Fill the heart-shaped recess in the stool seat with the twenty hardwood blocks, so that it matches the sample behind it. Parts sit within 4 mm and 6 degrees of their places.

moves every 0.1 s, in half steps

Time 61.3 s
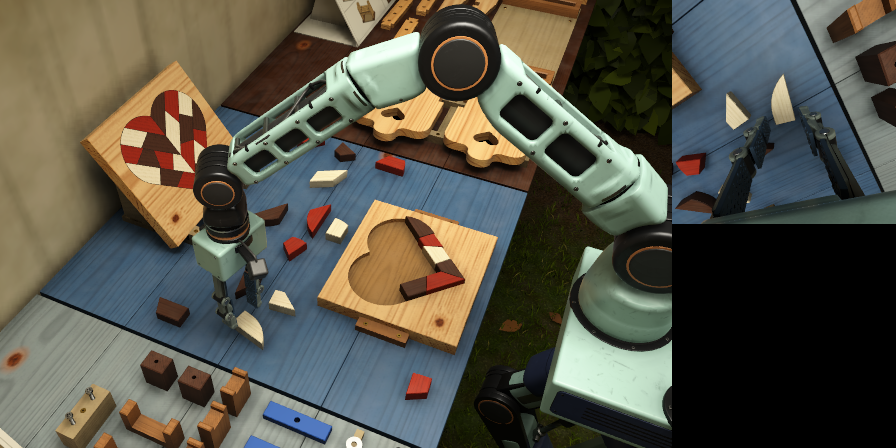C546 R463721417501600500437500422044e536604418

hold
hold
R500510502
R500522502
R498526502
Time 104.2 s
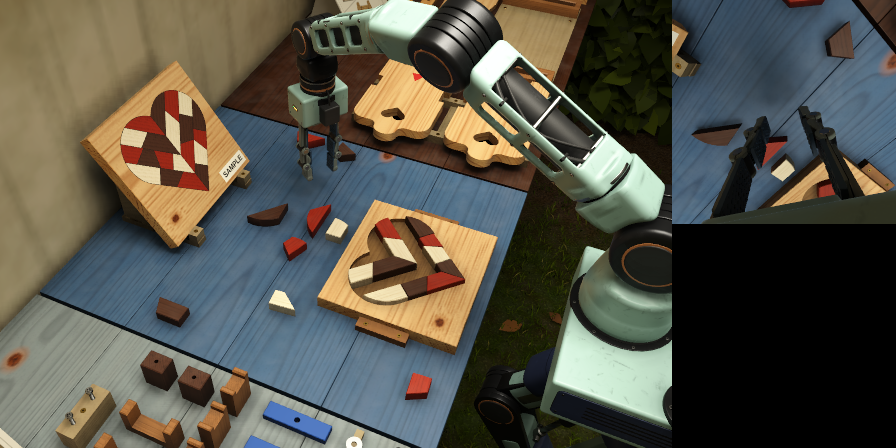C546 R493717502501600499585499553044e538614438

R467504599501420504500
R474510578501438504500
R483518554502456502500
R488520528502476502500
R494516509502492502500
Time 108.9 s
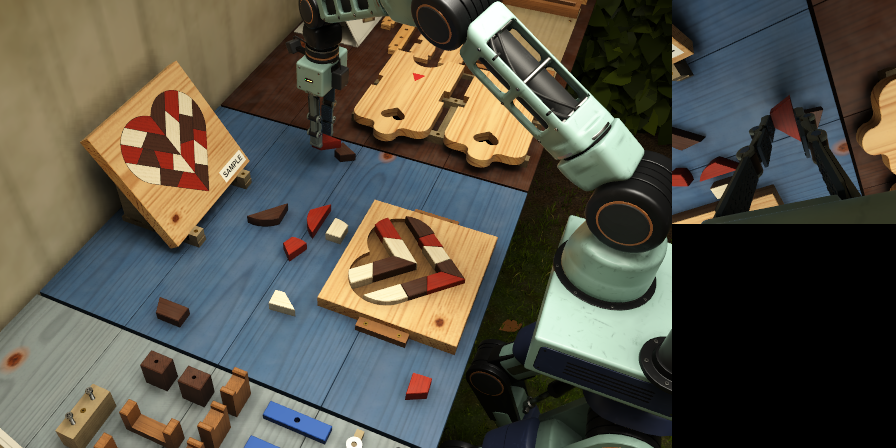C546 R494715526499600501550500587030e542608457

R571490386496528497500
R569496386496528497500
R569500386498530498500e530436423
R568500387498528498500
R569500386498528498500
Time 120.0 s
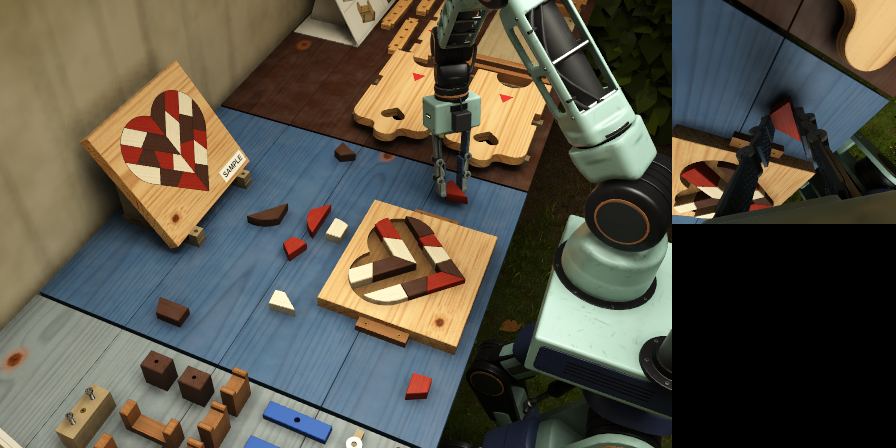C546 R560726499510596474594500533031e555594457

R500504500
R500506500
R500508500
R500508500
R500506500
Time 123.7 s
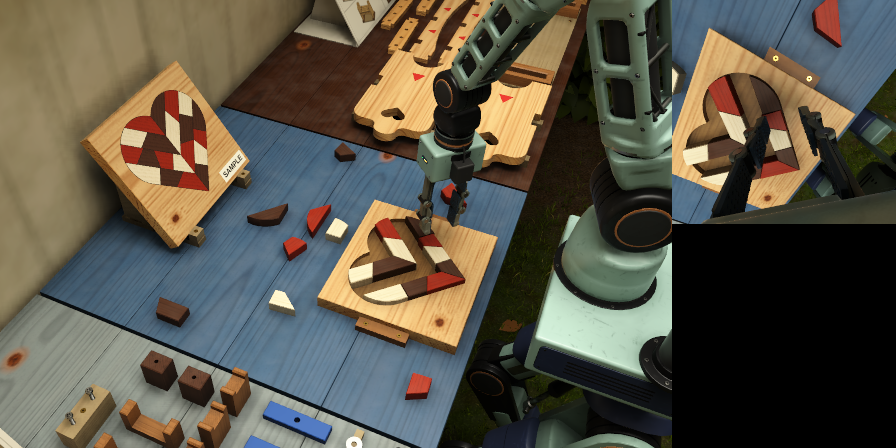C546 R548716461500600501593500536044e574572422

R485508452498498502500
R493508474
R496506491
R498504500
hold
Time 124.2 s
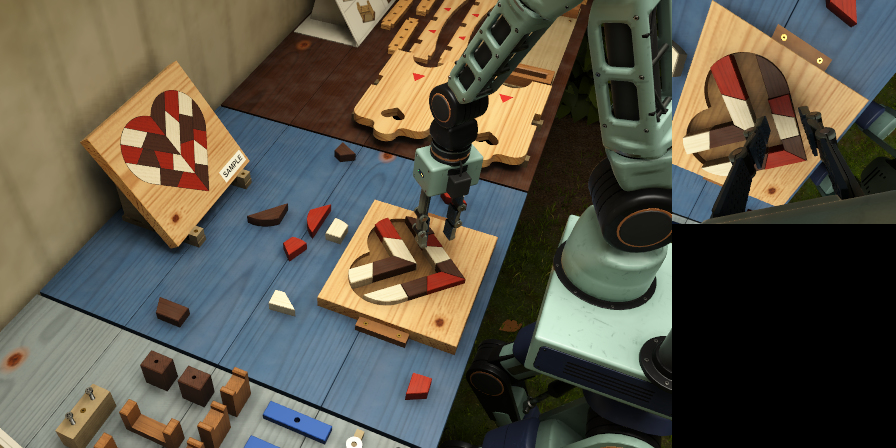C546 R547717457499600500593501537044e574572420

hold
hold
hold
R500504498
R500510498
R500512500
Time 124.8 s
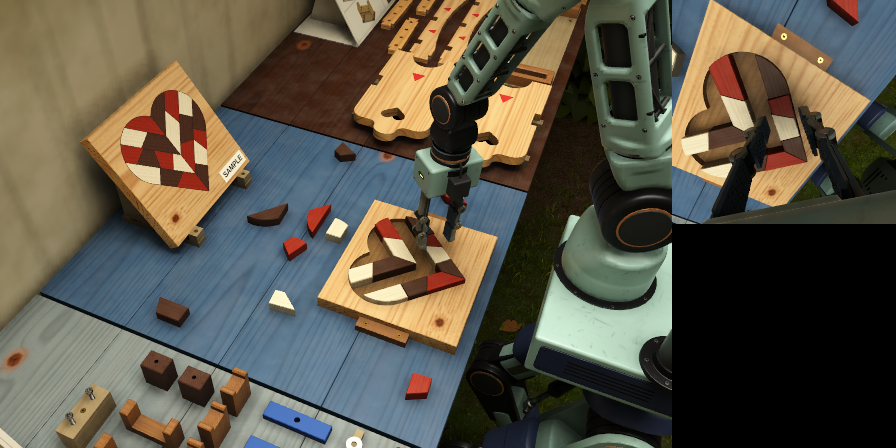C546 R547719457499600500593501537044e573573421

R502512500
R500512500
R500512500
R500510500
R502510500
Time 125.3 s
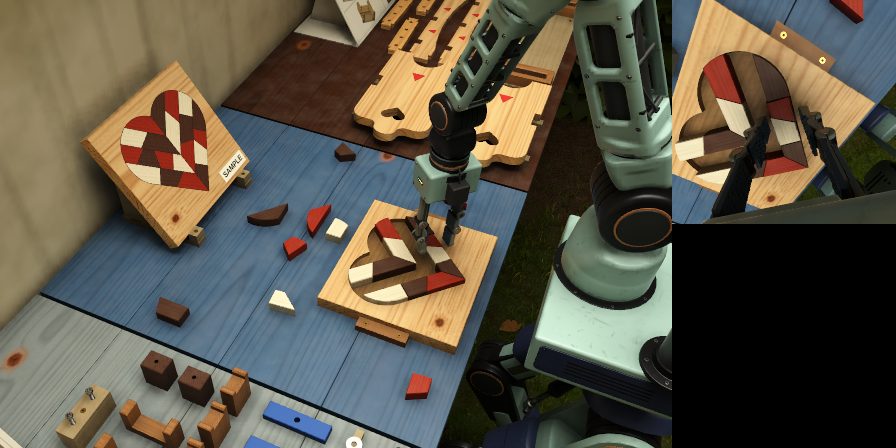C546 R547722457499600500593501537044e570574422

R502510500
R502508500
R504504501
R506502501
R506500501
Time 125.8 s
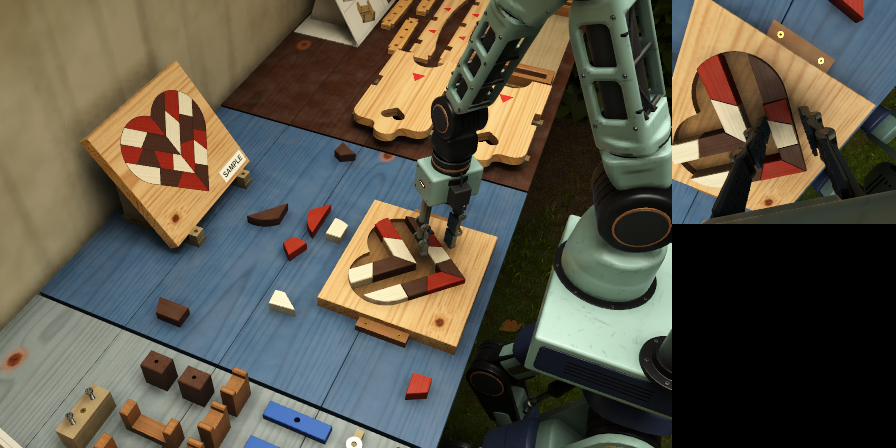C546 R548723457499600500593501537044e568575424

R504500501
R504500503
hold
R502500500
hold
R500500500
R496500499
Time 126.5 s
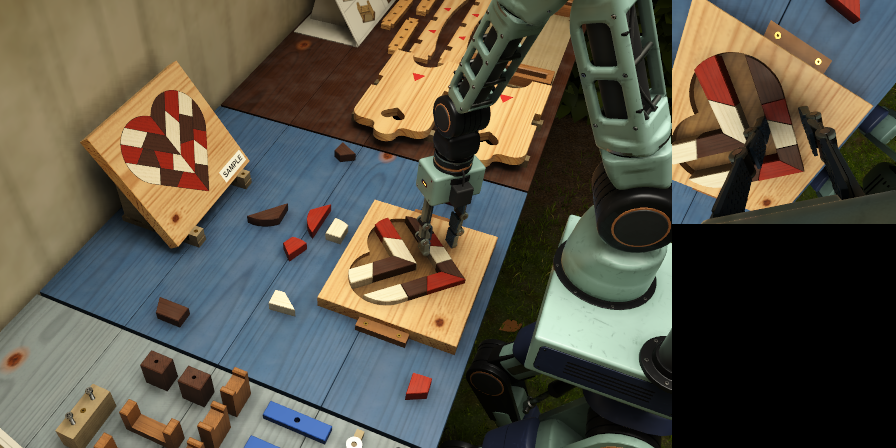C546 R548723457499600500593501537044e569574424

R495500497
hold
R498500500
hold
hold
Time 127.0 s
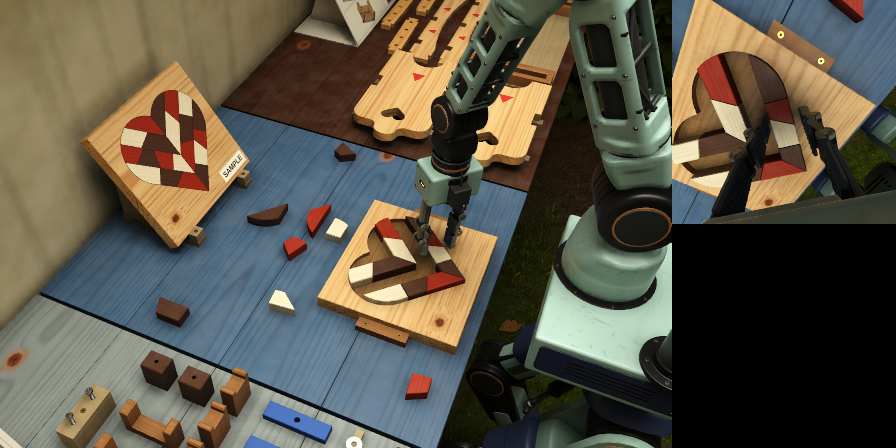C546 R547723457499600500593501537044e568575424

R502486500
R501474504
R505470517
R511474535
R518484561
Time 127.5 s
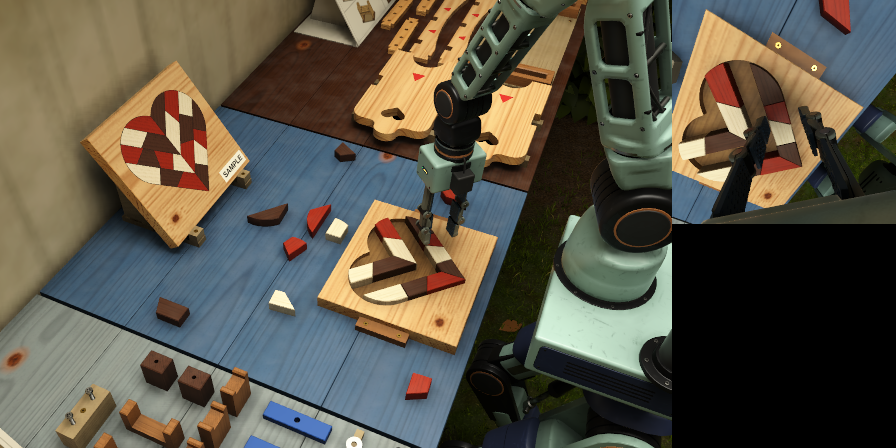C546 R549718461499600500593501537044e574572423

R524494583500500498500e479512530
R529500598
R530500602
R532502601
R528504592
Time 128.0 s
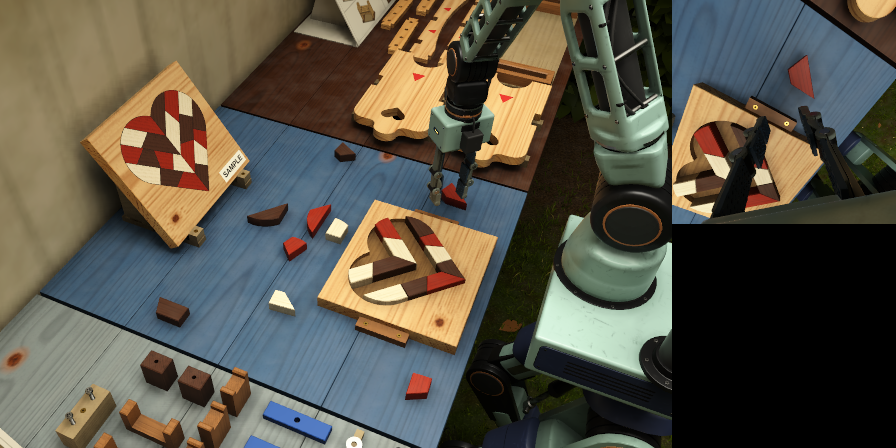C546 R556717486500600499593501537044e568577435

R520512570
R513518546
R506520522
R502516509
hold
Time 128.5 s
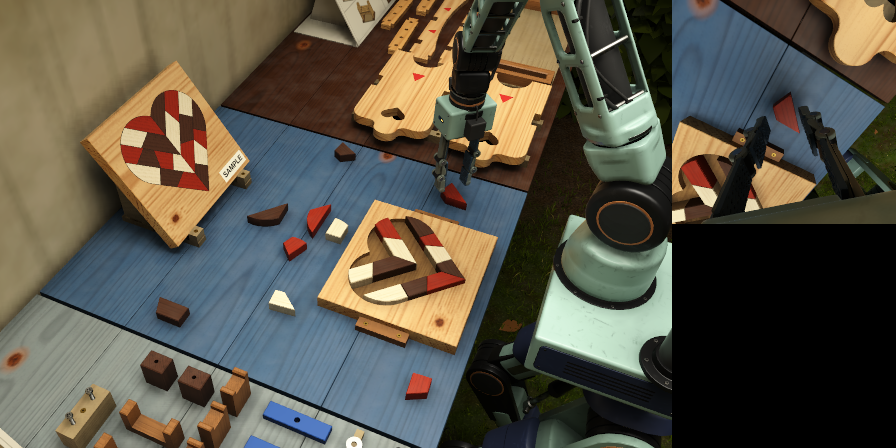C546 R560720497500600499593500537044e565581444

hold
hold
R502510498500502500500
R502520498500504500500
R502524498500506500500
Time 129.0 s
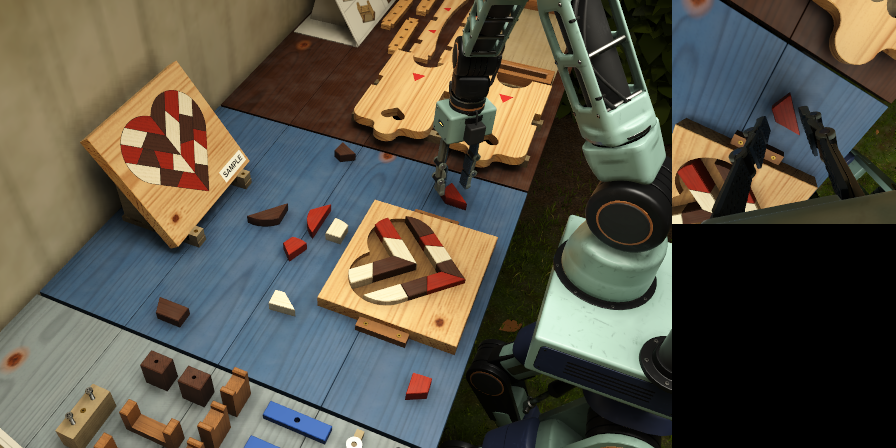C546 R560723497500600500593500536044e564582445

R502520498
R500516498
R500510500
hold
R500502500500500500481
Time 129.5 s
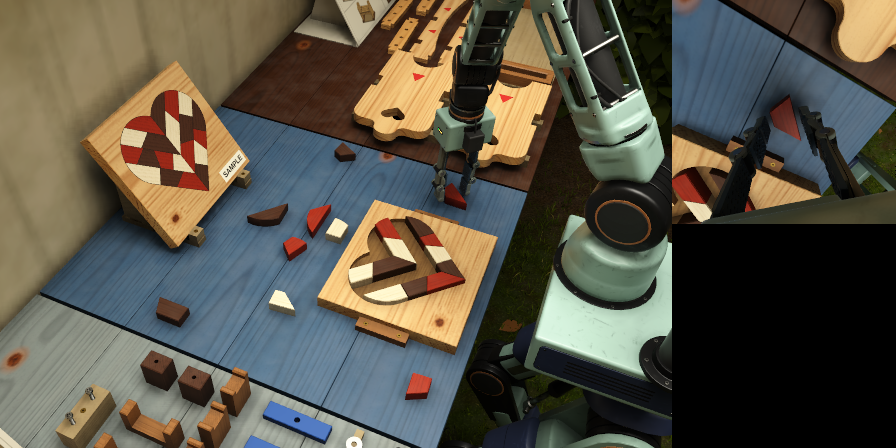C546 R560727497500600500594500534044e563584448

hold
hold
hold
hold
hold
R500496500500500500493
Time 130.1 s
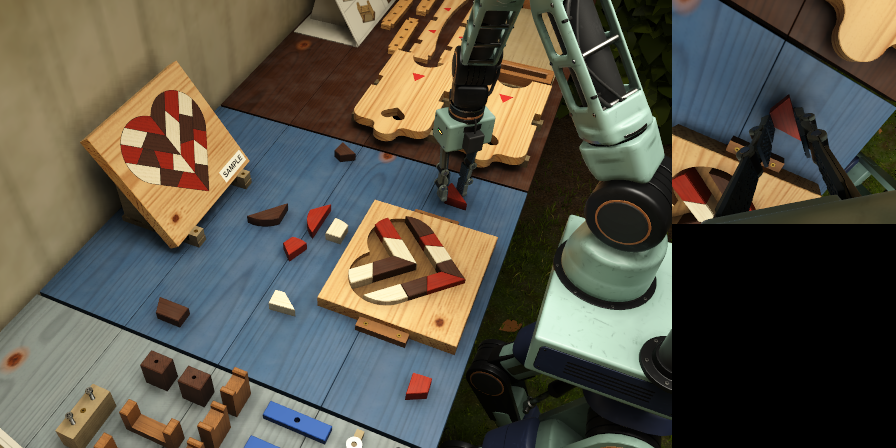C546 R560727497500600500594500534031e563584448

R500484500500500500504
R499472496
R492460480
R482456459
R472460429
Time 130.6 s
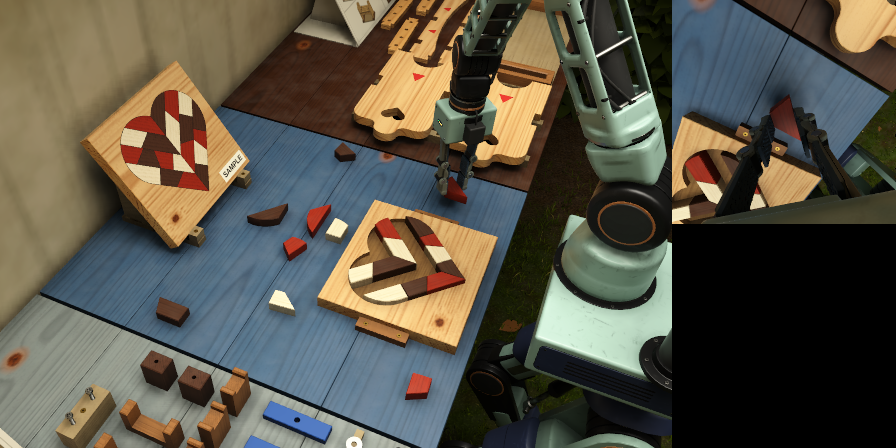C546 R558719492500600500594500534030e567579440

R461466402500498500500
R454478386500496500500
R451490380
R453496384498498500500
R455500393e514490452
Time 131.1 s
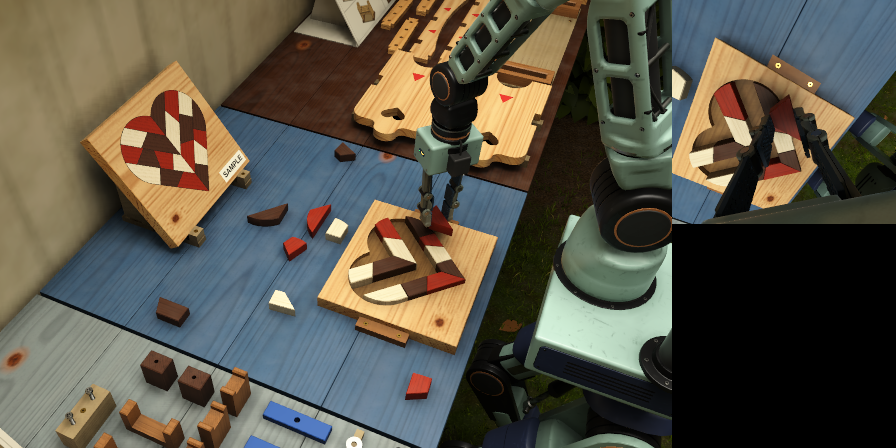C546 R546714463500600501593500536030e575572421

R466506417498498502500
R478510447
R489512473
R496510491
R498506500
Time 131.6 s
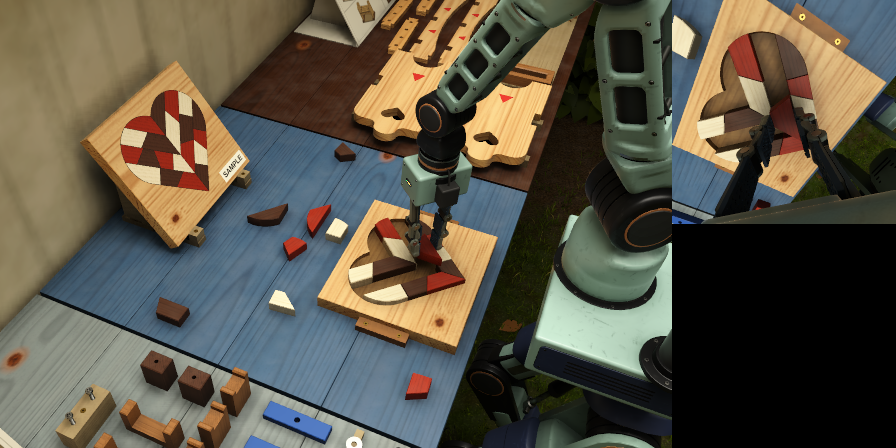C546 R541716450500600500593500537030e574572416

R500502500
R500500500
hold
R500500500
R500504498
R501508496
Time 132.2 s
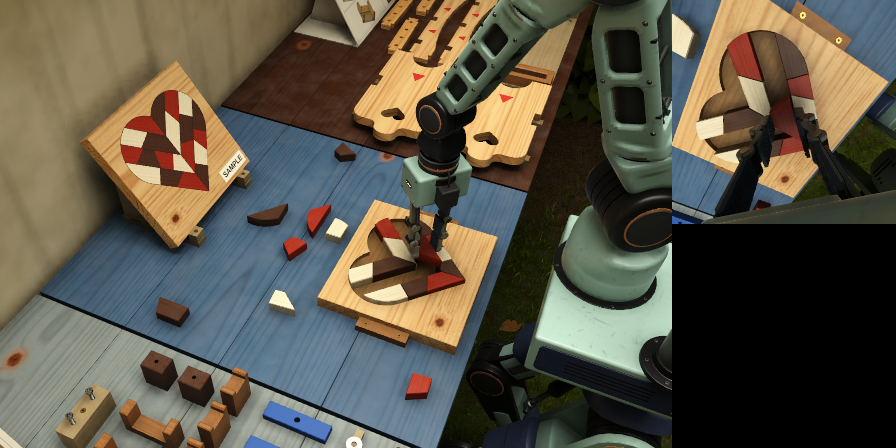C546 R541717449499600500593501537030e573572416

R500510498
R502510500
R502510500
R500508498
R501508496
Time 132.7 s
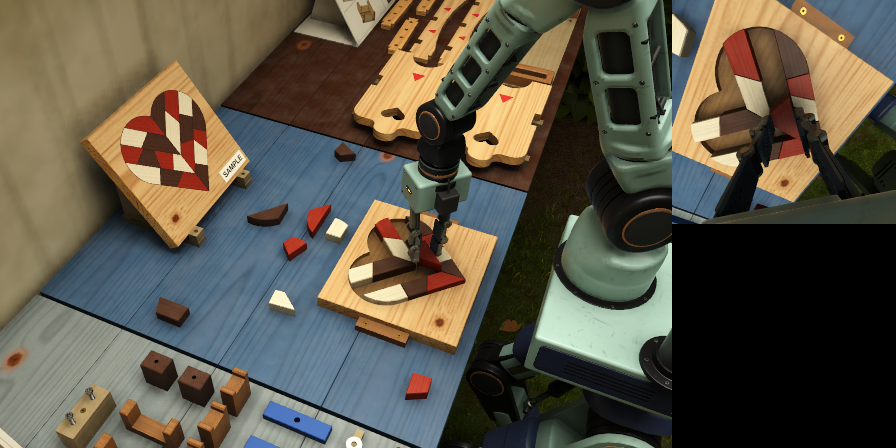C546 R541720449499600500593501537030e571573417

R500506498
R500506500
R500508500
hold
R500502498
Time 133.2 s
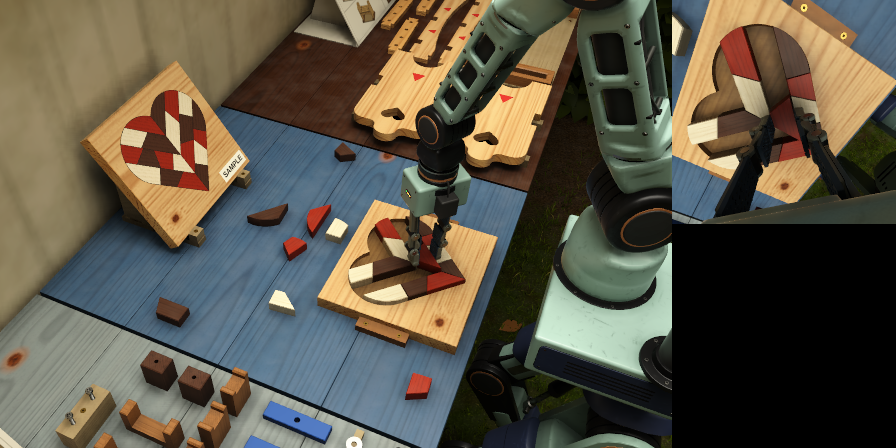C546 R541721449499600500593501537030e569574417

hold
R500500500
hold
R500500500500500500510
R500500500500500500509
hold
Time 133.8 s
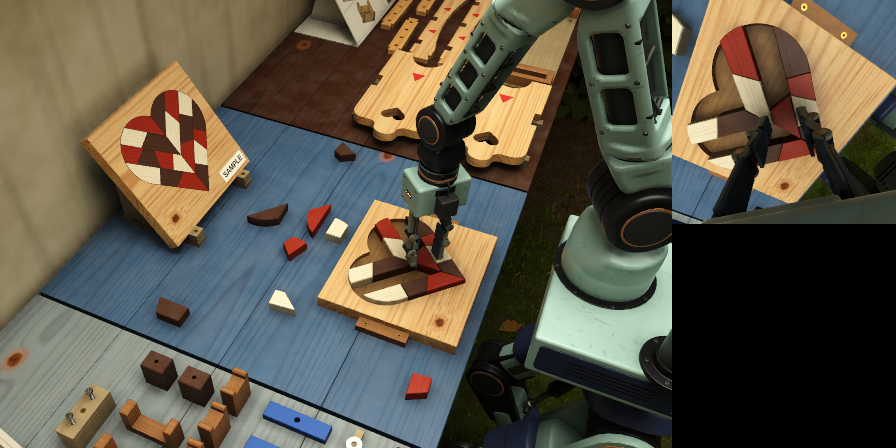C546 R541721448499600500593501537040e569574417

hold
R500500500500500500504
R500492500
R496482499500498500500
R482478496500496500500
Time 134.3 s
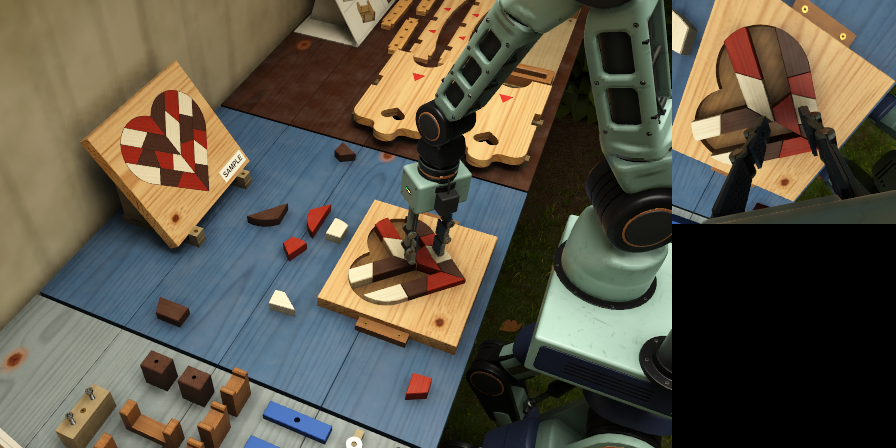C546 R541719448499600500593501538044e571573417

R461482492500492498500
R428488483500486498500
R399496475500480500500
R379500471500476500500
R370502469500474500500
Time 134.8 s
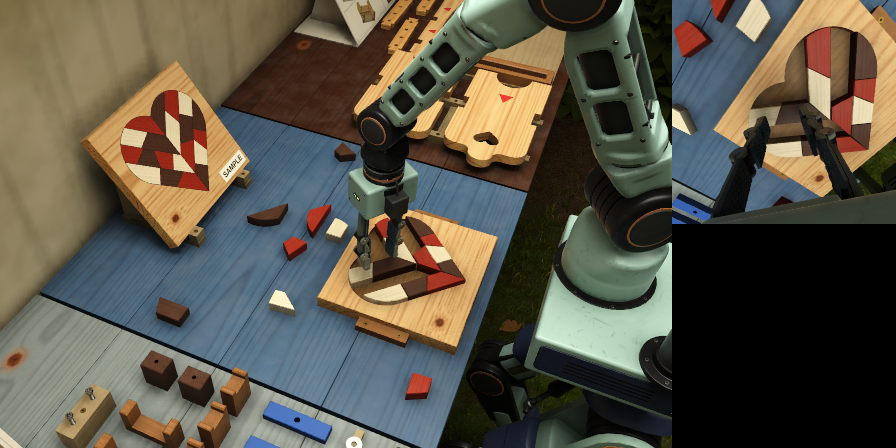C546 R516717443501600500585499553044e562577412

R364502466500472502500
R366502466498472502500
R366500468498472502500e434548482
R361500469500472502500
R364500466499472504500
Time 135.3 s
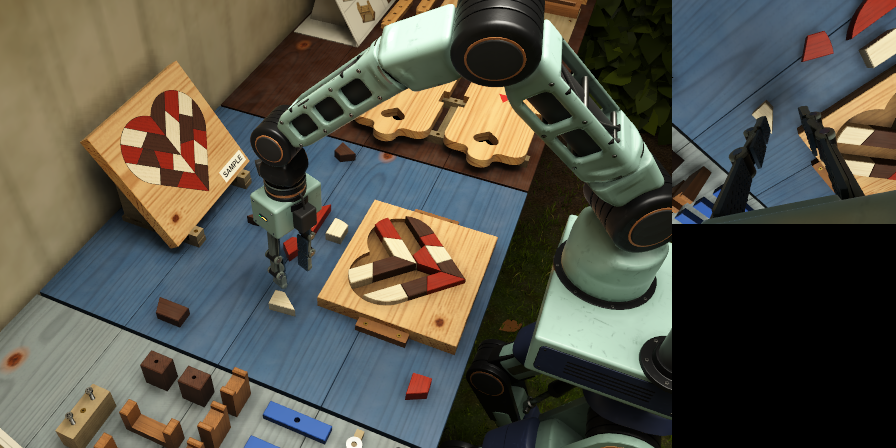C546 R479717433502600500568499573044e543590406

R364500468499472504500
R365500470500474502500
R365502470500474502500
R375504470499474504500
R387502475499476504500
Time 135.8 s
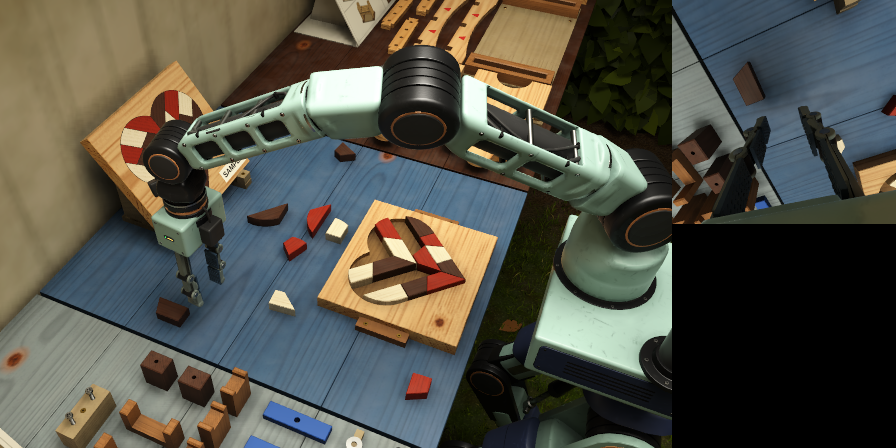C546 R444717424502600500548499588044e525612407

R408506481499482504500
R429516487499488504500
R457522493499492504500
R480520498
R494512501
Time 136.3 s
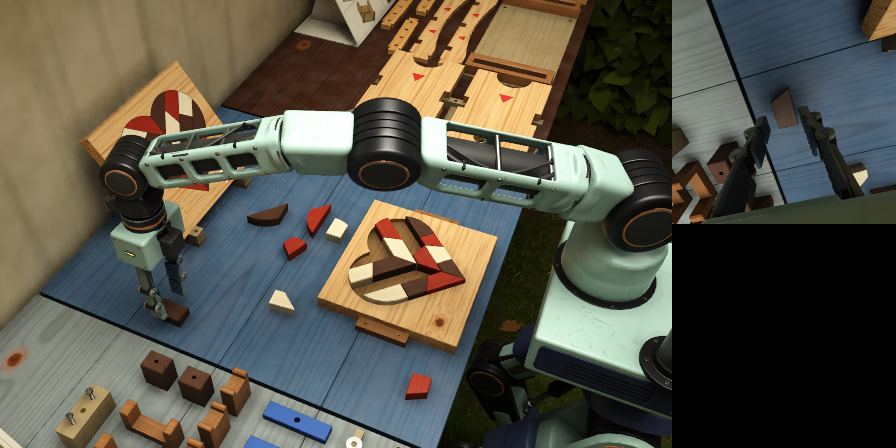C546 R431721421501600500540500592044e516632411

hold
hold
hold
R500510502
R499520504
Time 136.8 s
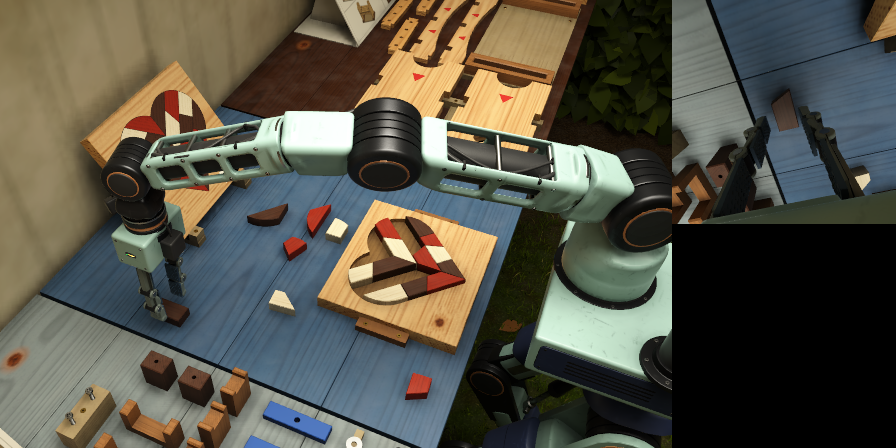C546 R431723422500600500540500591044e516632411

R499524504
R498520502
R498514500
R500508500
R500504500
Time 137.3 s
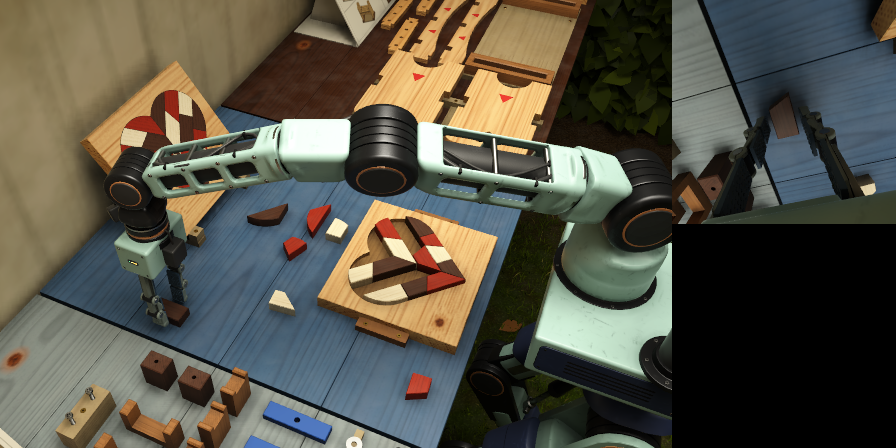C546 R431727422500600500540500591044e516635411

R500502500500500500481
R500502500
hold
hold
hold
hold
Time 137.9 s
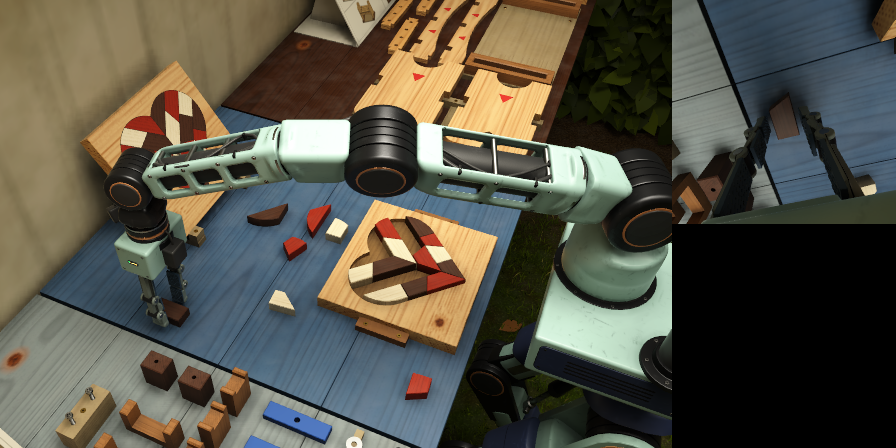C546 R431727422500600500540500591040e516635411

hold
hold
R500498500
R500490500500498500493
R506482501500496500504
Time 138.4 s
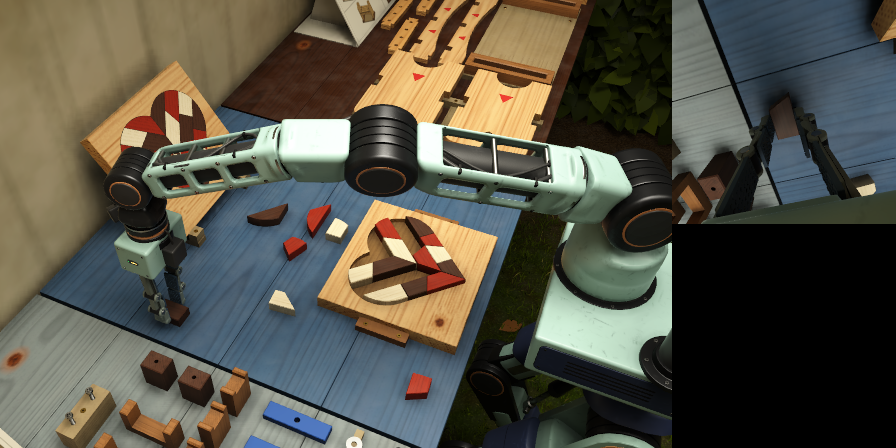C546 R431727422500600500540500592030e516635411

R521480508500486500500
R542480515500474500500
R570478525500456500500
R597478534500438498500
R616478542500426498500e562390517
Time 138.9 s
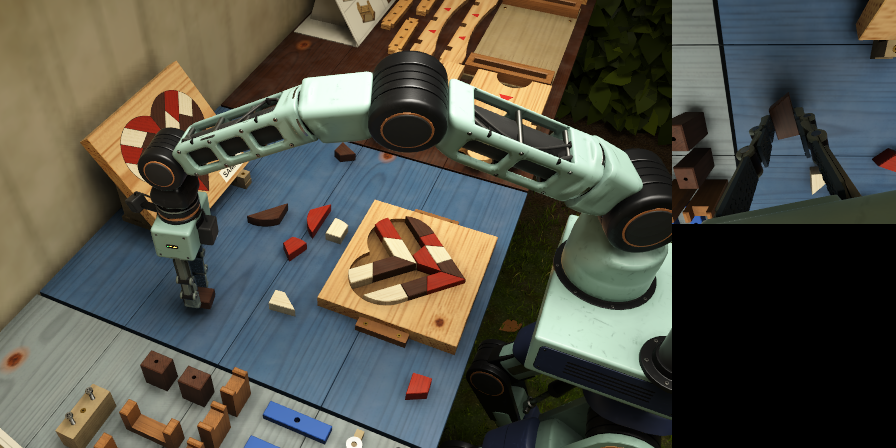C546 R445721428499600500508500600030e524614412

R628480545500420498500
R633478546500418498500
R633480548501416496500
R633482548501416496500
R629486547501418496500
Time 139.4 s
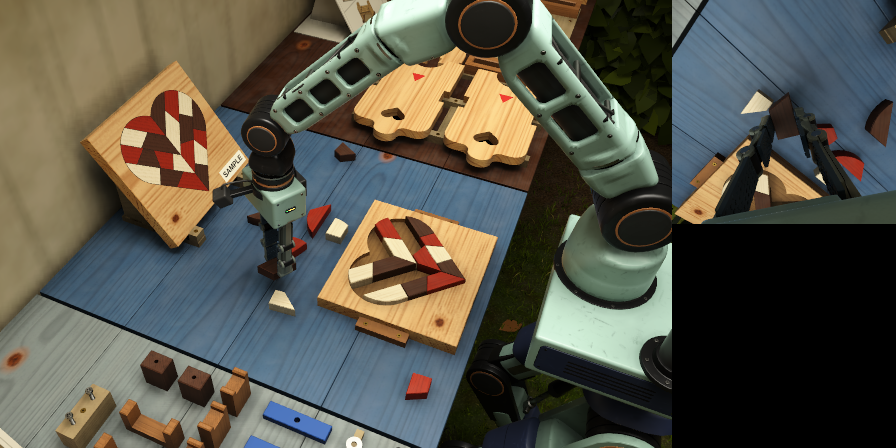C546 R480715440499600500436499577030e545588422

R631488548500416498500
R631492548500416498500
R631496548501416496500
R627500547501418496500
R619500545500422498500
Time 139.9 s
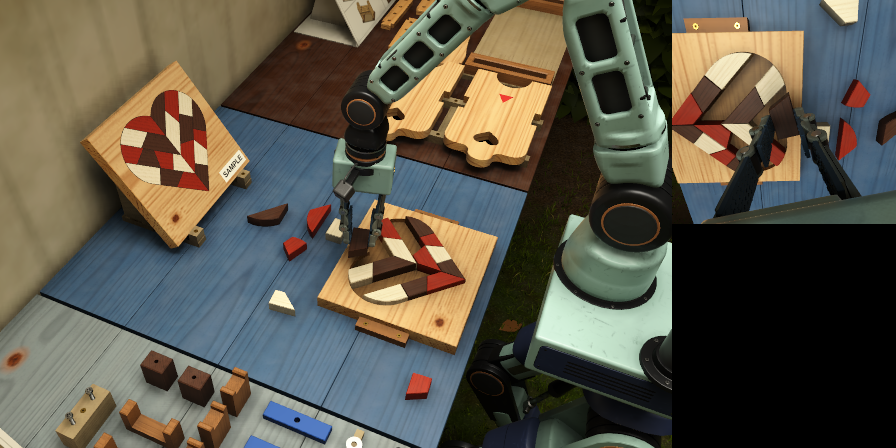C546 R512714452499600501401499517030e568576431

R612502542498428498500
R590506531498442498500
R559510520500462498500
R531512510502480498500
R511512504500492498500
